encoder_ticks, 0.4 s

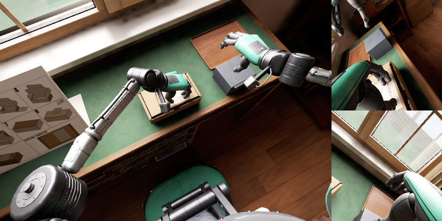R joints -30 75 10 125 13 -33 63, 466 -335 959, 40 1 -92, 92 4 40, 76, tips 15 2 124, 21 92 125, 4 92 125, -13 93 122, -28 94 108. L joints 64 8 -81 66 87 -53 -40, 456 -131 860, -4 0 -100, -2 100 0, 37, tips 16 -21 124, 24 -73 125, 6 -72 125, -10 -40 66, -21 -39 60. Torso joints 326. Base. Camera 205 15 1476, 34 -12 -93, -45 -89 -5
1707,2905,2157,3475,2191,1669,2770,76,15,2,124,21,92,125,4,92,125,-13,93,122,-28,94,108,2777,2140,1122,2800,3041,1444,1590,37,16,-21,124,24,-73,125,6,-72,125,-10,-40,66,-21,-39,60,326,0,0,2048

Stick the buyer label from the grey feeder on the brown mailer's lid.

1709,2905,2154,3476,2190,1668,2771,76,15,2,124,21,92,125,4,91,125,-13,93,122,-27,94,107,2808,2308,1112,3043,2956,1487,1818,73,15,-3,124,24,-90,125,6,-90,125,-10,-41,66,-21,-39,60,327,0,0,2048
